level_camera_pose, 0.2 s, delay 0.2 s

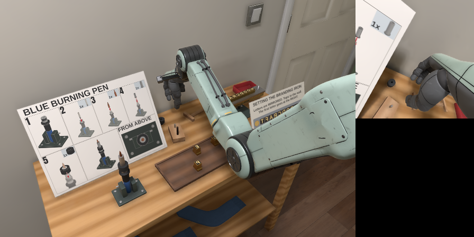R -25 593 832, 1 100 0, -33 0 94, 42, tips 19 26 148, 31 87 150, 8 87 150, -13 49 79. Base. Camera 1532, -1 63 77, 100 2 0
R494648458501600500467500594042t500500500i500500500m500500500r500500500 B500500500

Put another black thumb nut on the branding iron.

R480663459500600500463500593042m500501500r500500499
